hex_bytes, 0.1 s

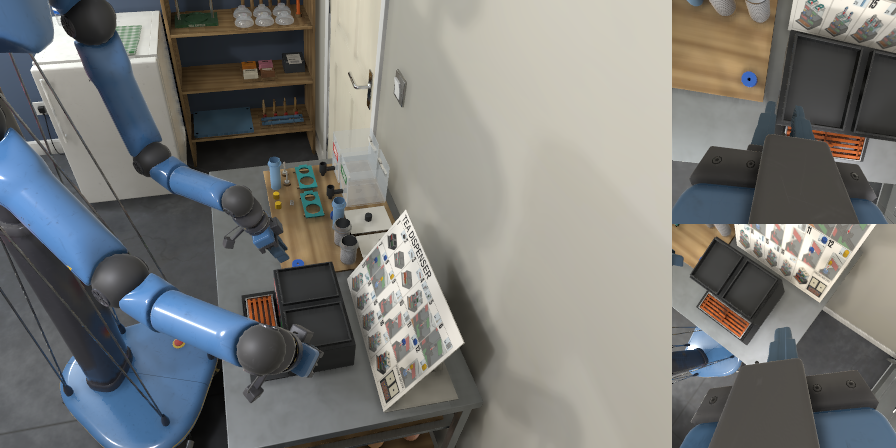R -26 874 537, 31 82 48, 84 0 -54, 0. L -116 1023 934, 42 90 9, 21 0 -98, 24. Base. Camera 1194, 2 70 72, 100 -3 0

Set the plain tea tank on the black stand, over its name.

800800800800800800FFA8CA720800800800800BE7800800800
